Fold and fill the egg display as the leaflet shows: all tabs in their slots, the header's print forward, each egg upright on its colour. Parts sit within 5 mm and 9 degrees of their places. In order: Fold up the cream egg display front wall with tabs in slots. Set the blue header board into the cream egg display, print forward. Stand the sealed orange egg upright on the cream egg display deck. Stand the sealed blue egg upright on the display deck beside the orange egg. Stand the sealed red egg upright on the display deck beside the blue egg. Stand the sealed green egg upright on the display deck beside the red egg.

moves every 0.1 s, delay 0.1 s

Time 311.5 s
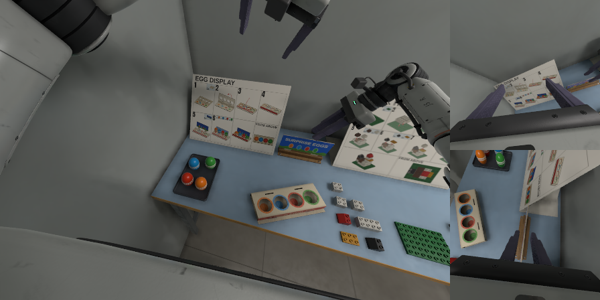C550 R587609357455588512527500596029e603553275 L524529362501570572588534466112e453505306 E510550

R496521501
R497520501500500500495
R497517501
R497513501501500500495
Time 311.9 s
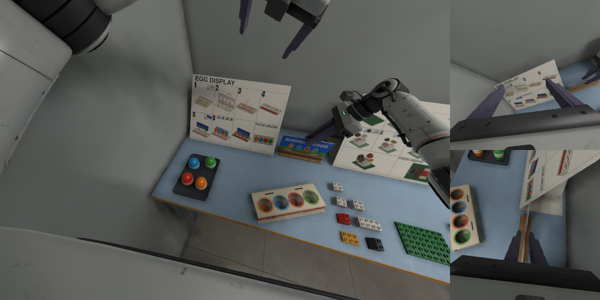C550 R585618357454588512526500596021e600556276 L524529362501570572588534466112e453505306 E510550

R498509500
R500504500500500500500
hold
hold
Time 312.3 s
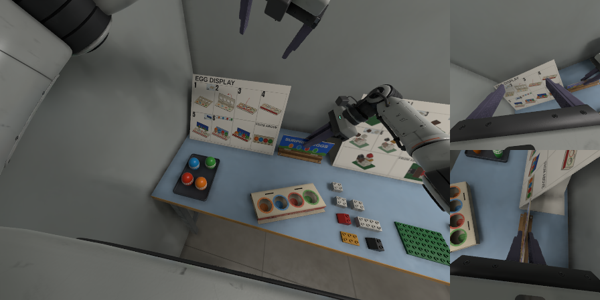C550 R585620357454588512526500596016e600557276 L524529362501570572588534466112e453505306 E510550

R500500500500500500495
hold
R500500500500500500497
hold
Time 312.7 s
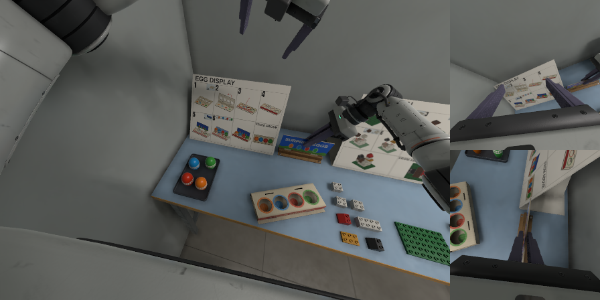C550 R585620357454588512526500596006e600557276 L524529362501570572588534466112e453505306 E510550

R500499500500500500497
hold
R500500500
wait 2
R500500500500500500505
